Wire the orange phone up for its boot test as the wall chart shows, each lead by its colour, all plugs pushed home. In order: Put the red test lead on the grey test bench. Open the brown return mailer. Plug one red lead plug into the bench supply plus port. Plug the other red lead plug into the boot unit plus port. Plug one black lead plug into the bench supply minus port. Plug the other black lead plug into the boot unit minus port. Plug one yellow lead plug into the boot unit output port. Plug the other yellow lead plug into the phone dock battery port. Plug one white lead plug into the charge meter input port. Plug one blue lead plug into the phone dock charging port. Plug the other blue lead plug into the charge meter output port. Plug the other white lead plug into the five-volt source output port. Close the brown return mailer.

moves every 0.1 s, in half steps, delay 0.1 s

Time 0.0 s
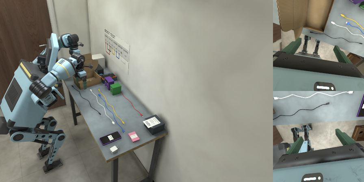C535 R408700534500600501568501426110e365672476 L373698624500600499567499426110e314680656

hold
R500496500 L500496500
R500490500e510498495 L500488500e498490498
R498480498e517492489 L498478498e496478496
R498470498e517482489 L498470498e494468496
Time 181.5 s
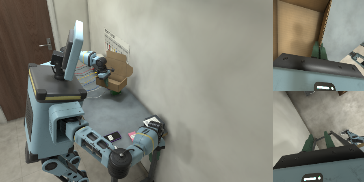C535 R545742415508597476405500469036e497681364 L449727582524596490462500408003e361670603

L423500573502452500500
L426502572502454500500
L423502573502452500500
L423502573502454500500
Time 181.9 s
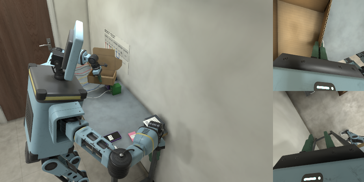C535 R545742415508597476405500469036e497681364 L429728600526597500502499400003e337674600

L424504572502454500500
L420510569500456502500
L418516567500460502500
L418524561502464500500
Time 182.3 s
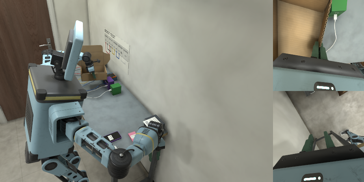C535 R545742415508597476405500469036e497681364 L412730615524597509536499407003e322677594

L421536553502470500500
L427546546500478500500e458514473
L450548537502486500500e475512484
L472548526e490506495
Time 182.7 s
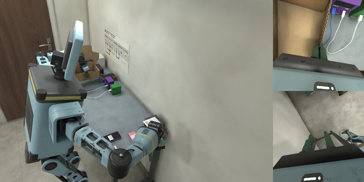C535 R545742415508597475405500469036e497682364 L395739626522597514554500416003e313680588

L489526513500498500500e500500502
L496510504e500500500
Le500500500
hold
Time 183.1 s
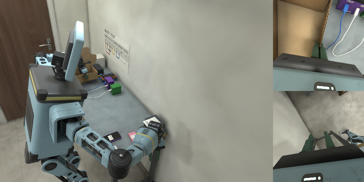C535 R545742415508597475405500470036e497682364 L393744629522597514556500417003e313680588

L500498500502500502500
hold
hold
L500514500
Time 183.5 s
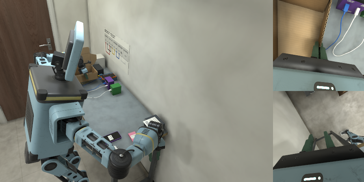C535 R545742415508597475405500469036e497682364 L393744629521597515556500417003e313680588

L500526500
L502530500
L502530500
L500530498
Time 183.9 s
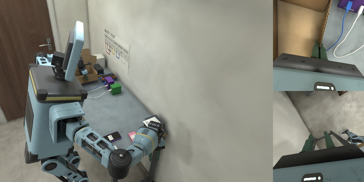C535 R545742415508597475405500469036e497682364 L393749629521597515556501417003e314680589

L498526500
L498516500
hold
hold
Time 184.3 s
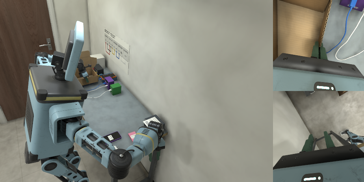C535 R545742415508597475405500469036e497682364 L393753629522596516555501417003e315680589

L498504498
L498506498
L500510500
L500512500
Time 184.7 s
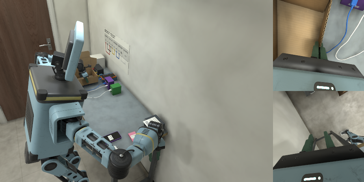C535 R545742415508597475405500469036e497682364 L393754629521596516556501417003e315680589

L500512500
L500512500
L498514500496500502500
L500496500500500500500
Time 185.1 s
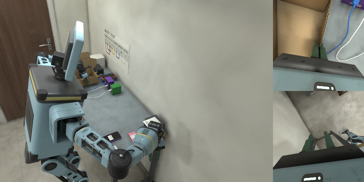C535 R545742415508597475405500469036e497682364 L393756629521596515556501417003e315680590

L502490500500500500500
hold
hold
hold
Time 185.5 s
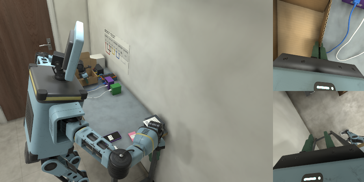C535 R545742415508597475405500469036e497682364 L392756629521597515556500417003e315680589

hold
L500488500500500500500
L498476498
L498468498
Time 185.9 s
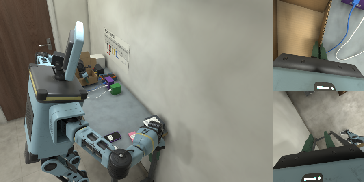C535 R545742415508597475405500469036e497682364 L392753628521597514557500418003e314679589

L498468500
L498470500
L500470502
L500482502
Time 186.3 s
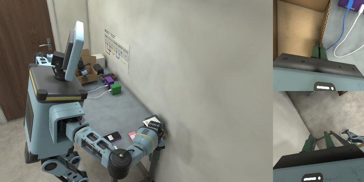C535 R545742415508597475405500470036e497682364 L392746628521597514556500417003e313679588

L500494500
hold
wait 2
L504504506504498494500
L509508515509498489500
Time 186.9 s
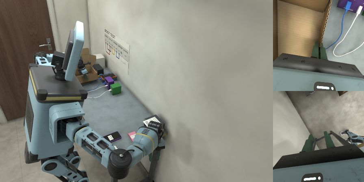C535 R545742415508597475405500469036e497682364 L392746628521597514556500417003e313679588

L509512517509496487500
L509512517509496487500
L509512515511496489500
L509514515511496489500
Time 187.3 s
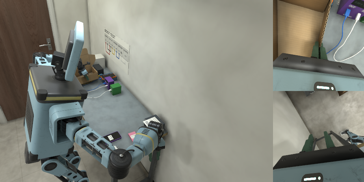C535 R545742415508597475405500469036e497682364 L394748632530593522559500419003e311679587

L509516515509496487500
L507514512509496489500
L504506508506498494500
L502502502
